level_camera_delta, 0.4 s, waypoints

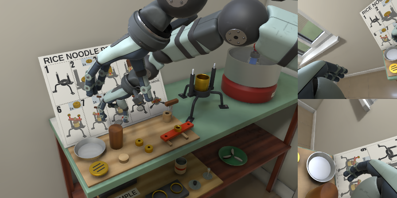R -98 469 661, 0 100 0, -98 0 22, 56, tips 13 5 105, 20 74 106, 5 73 105, -8 34 56. L -44 227 401, 0 100 0, 95 0 -32, 81, tips 13 10 103, 18 -89 104, 3 -89 105, -11 -90 102. Base. Camera 582, 1 52 86, 100 -2 0

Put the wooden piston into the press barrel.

R500528501500500500499t500500499i500500500m500500500r500501500 L500500500500500500500 B500500500
